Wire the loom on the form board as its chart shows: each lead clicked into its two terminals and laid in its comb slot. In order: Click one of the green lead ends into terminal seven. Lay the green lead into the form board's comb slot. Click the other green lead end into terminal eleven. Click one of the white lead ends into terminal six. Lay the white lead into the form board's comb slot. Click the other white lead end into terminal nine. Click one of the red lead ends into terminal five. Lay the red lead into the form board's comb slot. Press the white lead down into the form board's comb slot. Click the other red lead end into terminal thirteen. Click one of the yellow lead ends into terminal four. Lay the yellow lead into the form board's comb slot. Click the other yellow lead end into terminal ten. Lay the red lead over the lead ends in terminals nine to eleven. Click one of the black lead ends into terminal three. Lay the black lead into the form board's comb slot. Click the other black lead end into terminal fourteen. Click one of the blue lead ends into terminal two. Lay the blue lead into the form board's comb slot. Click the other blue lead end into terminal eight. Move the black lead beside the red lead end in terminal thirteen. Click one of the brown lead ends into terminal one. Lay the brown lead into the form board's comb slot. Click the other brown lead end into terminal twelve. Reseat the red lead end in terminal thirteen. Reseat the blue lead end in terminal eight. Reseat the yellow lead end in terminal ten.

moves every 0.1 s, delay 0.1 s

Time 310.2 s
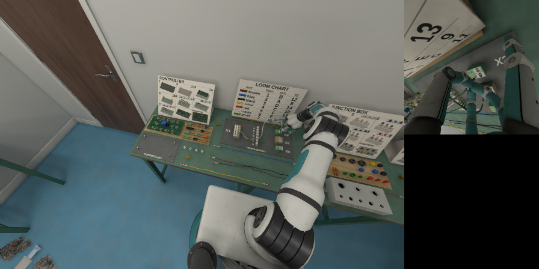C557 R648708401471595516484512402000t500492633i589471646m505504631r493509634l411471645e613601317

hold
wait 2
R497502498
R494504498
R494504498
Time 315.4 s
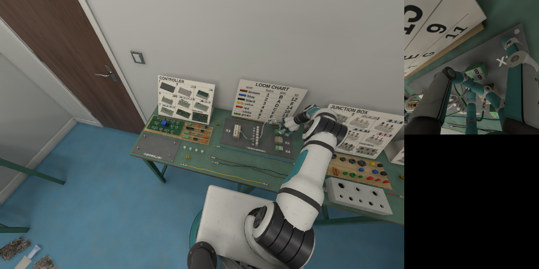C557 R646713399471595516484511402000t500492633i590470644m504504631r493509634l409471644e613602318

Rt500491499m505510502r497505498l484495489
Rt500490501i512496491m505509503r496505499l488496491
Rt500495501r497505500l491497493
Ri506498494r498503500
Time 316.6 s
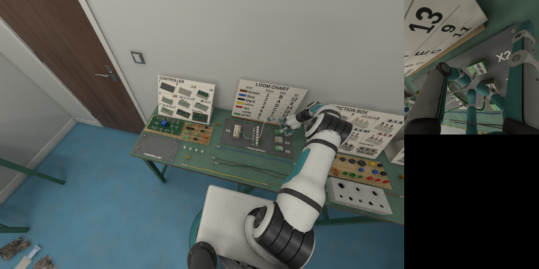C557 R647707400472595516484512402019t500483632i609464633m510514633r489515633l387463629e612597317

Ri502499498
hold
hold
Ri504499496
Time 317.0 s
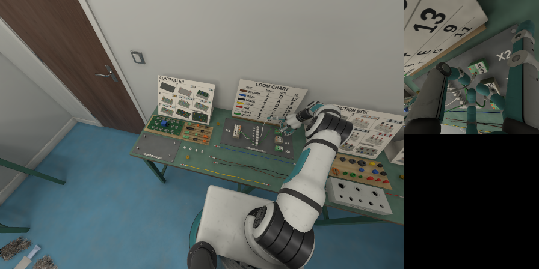C557 R646707400471595516484512402018t500483632i608464633m510514633r490514633l387463629e612597317

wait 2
R502493498i502499498
R504486498
R504482498499500498500
R503480499497500495500i504499496
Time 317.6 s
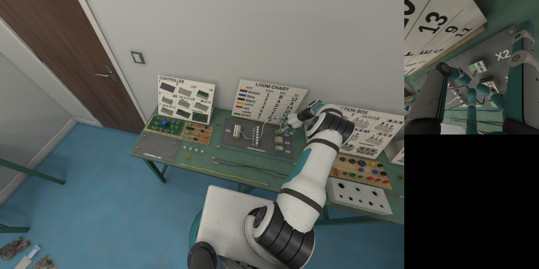C557 R648703399472595516484512402018t500483632i608464633m510514633r490514633l387463629e612595316

R501473500494500490500
R500467500492499485500i503500498
R496465498491497483500
R492468496492492484500i504499496
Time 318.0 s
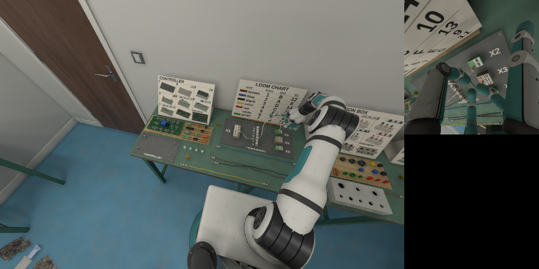C557 R649690399491599505487504401018t500483632i610465632m510514633r490514633l387463629e606584317

R487478493495479489500
R482489490498465496500
R478496488499459499500
R476498488500458500500
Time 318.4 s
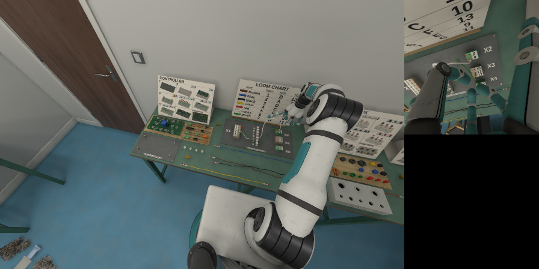C557 R642684395500600500531500405018t500483632i612464630m510514633r490514633l387463629e599573316

R475498488500459500500
R476498488500459501500
R476499488499458501500
R476499488500458500500
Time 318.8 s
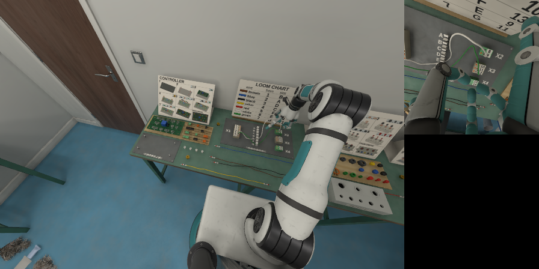C557 R631684391500600500581500441018t500483632i612464629m510514633r490514633l387463629e594566313

R475499487500459500500
R475498487500459500500
R476499487500458500500
R476499487500458501500
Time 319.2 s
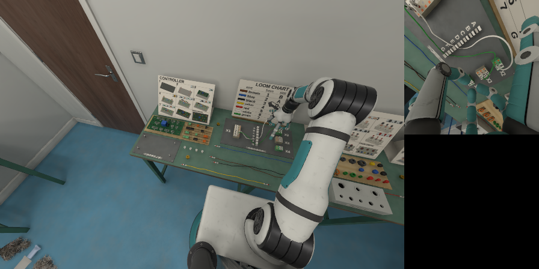C557 R622684386500600500600500492018t500483632i612464629m510514633r490514633l387463629e589559310

R476499488499459501500
R476499488500459500500
R476499488500459500500
R477498488500461500500
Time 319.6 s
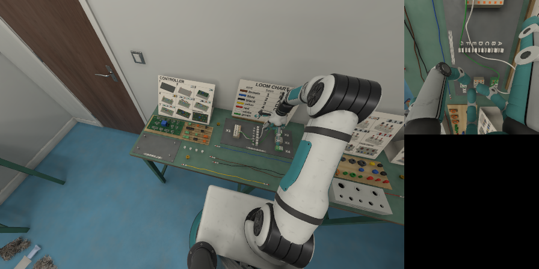C557 R612684381500600500586500552018t500483632i612464629m510514633r490514633l387463629e584554308

R486498492500476500500
R496499496500491500500
R501500499
hold
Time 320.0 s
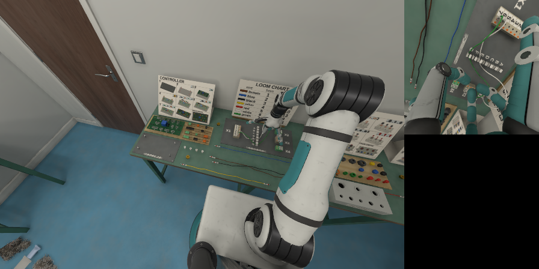C557 R607684379500600500566499575018t500483632i612464629m510514633r490514633l387463629e582552307

hold
hold
R501498499
hold
R501499498
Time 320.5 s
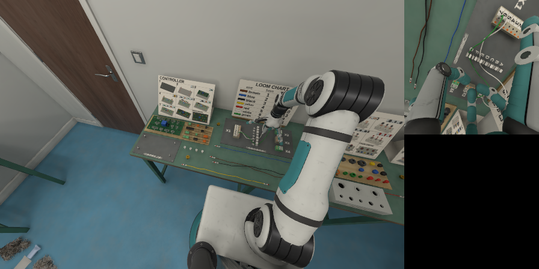C557 R607684379500600500567500575018t500483632i612464629m510514633r490514633l387463629e582552307

hold
hold
hold
R512499490500497500500
R523500482500494500500
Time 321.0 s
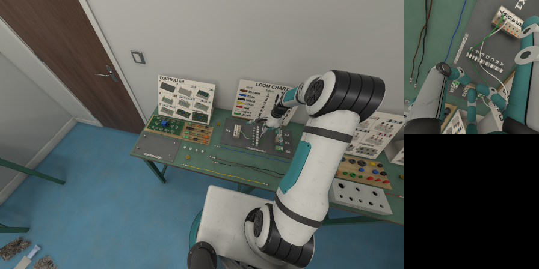C557 R607684378500600500566500575018t500483632i612464629m510514633r490514633l387463629e583552306

R528501477500492501500
R527501477500492501500
R527500478500492500500
R527501478500492499500
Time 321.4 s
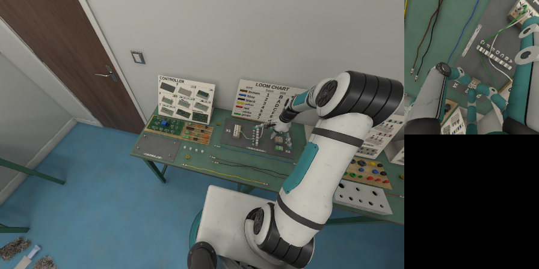C557 R619684369499600500557500582018t500483632i612464629m510514633r490514633l387463629e589550302

R527501478500492499500
R527500477499492500500
R527500477499492500500
R527501478500492500500
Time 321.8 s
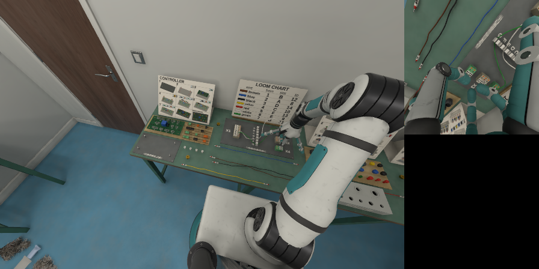C557 R631685360500600500547500588018t500483632i612464629m510514633r490514633l387463629e594550298

R527501478500492500500
R527501478500493500500
R526502479500493500500
R525503480500492499500
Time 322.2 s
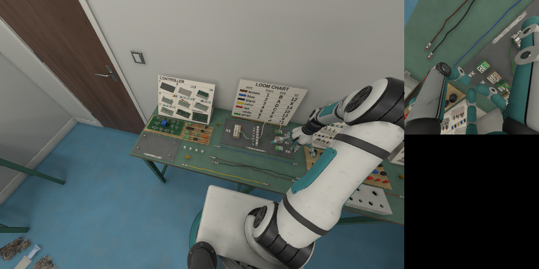C557 R642686351499600500537500593018t500483632i612464629m510514633r490514633l387463629e600550295

R525503480500492499500
R526504479500492500500
R531507478500491500500
R535512476500490499500
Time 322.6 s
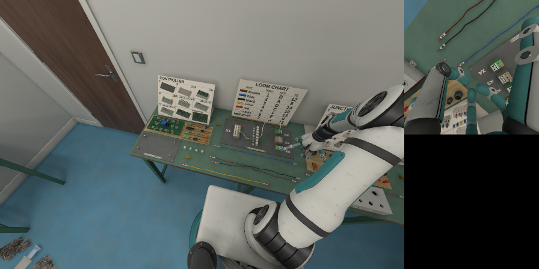C557 R656688342499600500523500597018t500483632i612464629m510514633r490514633l387463629e606552292

R535517475500489499500
R534519477500489500500
R534520479500490500500
R534522480500490499500
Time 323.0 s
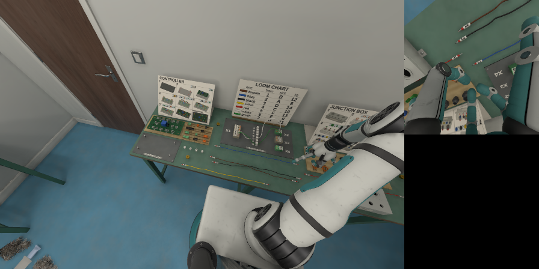C557 R669695333499600500509500600018t500483632i612464629m510514633r490514633l387463629e617559289

R533523480500490499500
R530521481500490499500
R518512487500494499500
R506503495
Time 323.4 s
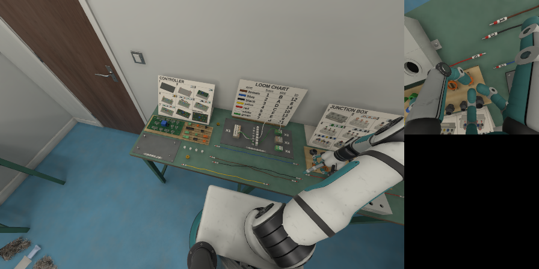C557 R683705326499600500494500600018t500483632i612464629m510514633r490514633l387463629e625568288

hold
hold
hold
hold
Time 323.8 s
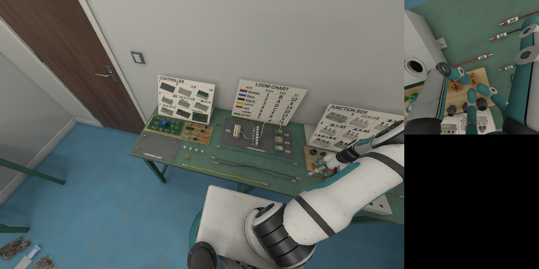C557 R683705325500600500494500600018t500483632i612464629m510514633r490514633l387463629e625568288

R498499500
R497499500
hold
hold
hold
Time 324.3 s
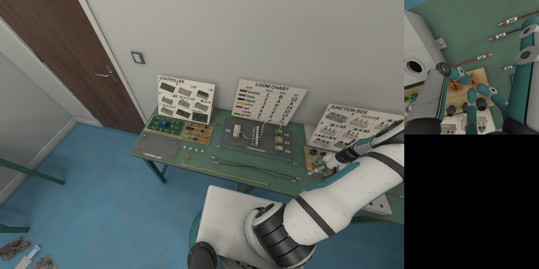C557 R683705326500600500494500600018t500483632i612464629m510514633r490514633l387463629e625568288

R493500498500513500500
R487501497500527499500
R484502496500532499500
R483502496499532499500
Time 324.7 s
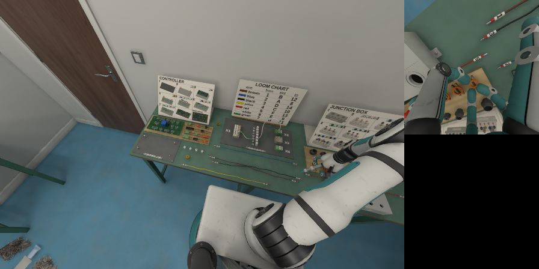C557 R679706325501600500525500597018t500483632i612464629m510514633r490514633l387463629e623566288

R484502496499532499500
R485503496500530499500
R490511497500519499500
R496519498
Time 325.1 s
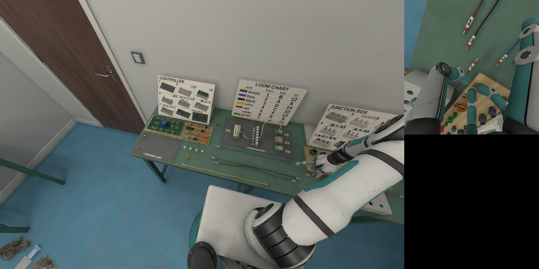C557 R673709323502600499561500579018t500483632i612464629m510514633r490514633l387463629e622565289

R499523500
R500522500
R499519499
R499516498
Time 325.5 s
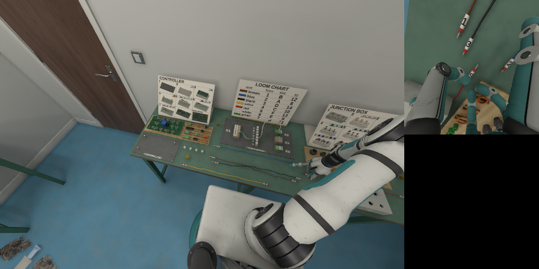C557 R673719323502600498561500579018t500483632i612464629m510514633r490514633l387463629e625571291

R499513499
R499510499
R499508499
R500506499
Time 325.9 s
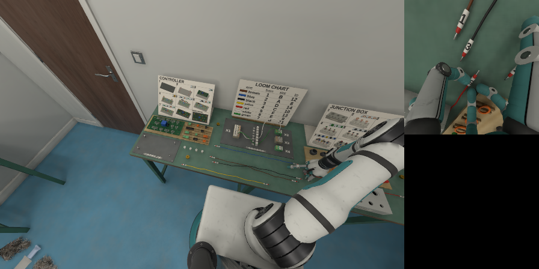C557 R673724323502600498561500579018t500483632i612464629m510514633r490514633l387463629e627575292

R500504500
R499503500
R499502499
hold
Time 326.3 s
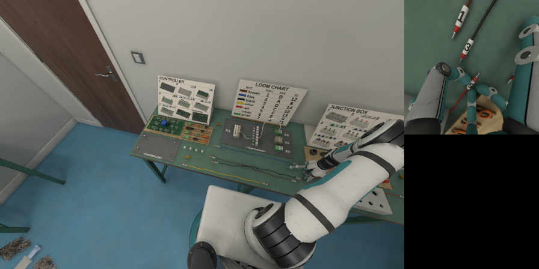C557 R673725323502600498561500579018t500483632i612464629m510514632r490514633l387463629e627577293

R499500499
hold
Rt500501500m499499500r501498500
Rt500505500m497496500r503496500
Rr503496500
Rt500505500m497496500r503496500
Rm497496500r500499500
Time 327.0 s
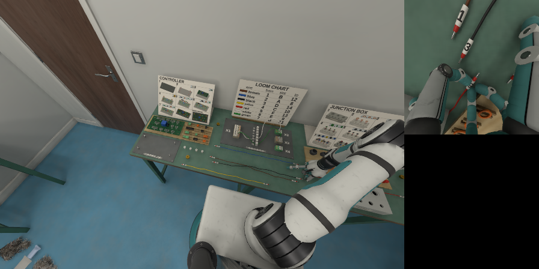C557 R673725323502600498561500579010t500487632i612464629m508511632r492511633l387463629e627577293

Rt500499500m497496500
Rm497496500
Rm497496501
Rm496495502
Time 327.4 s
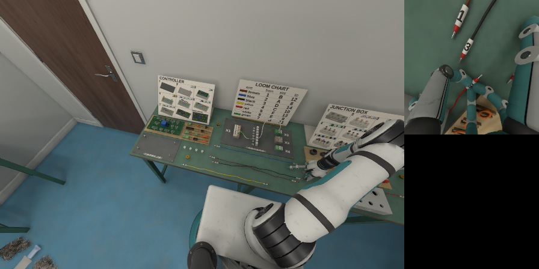C557 R673725324502600498561500579007t500487633i612464629m505507633r492510633l387463629e627577293

Rt500502499i499500501m499499499r502498499l501501501
Rt500504498i495501504m499500497r503497498l504502504
Rt500504497i494502505l507502506
Rt500504498i494502505m498499498r503497498
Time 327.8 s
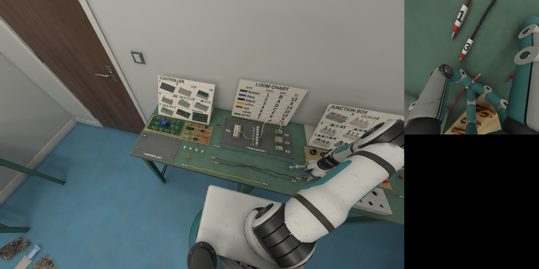C557 R673725323502600498561500579005t500489632i610464631m505506632r492510633l389464631e627577293

R499500499i494502505l506502505
Rl506503505
hold
Ri494501505l506503505
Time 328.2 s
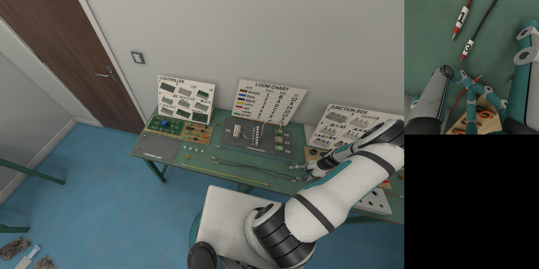C557 R673725323502600498561501579004t500489632i610465632m505506632r492509633l392464633e627577293

R500499500
R499496500
R498493500i494502505l506503505
R495492501i494502505l506502505
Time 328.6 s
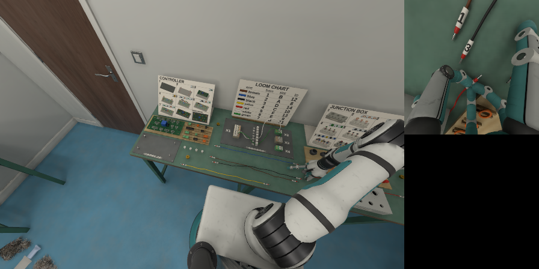C557 R673724323502600498561501579004t500489632i606466635m505506632r492509633l396466637e627575293

R490491503501499500500i494502504l506502504
R482491506501497501500i495502503l503501502
R476491508501495501500i496501502
R472491509501494501500i495501503l501500501
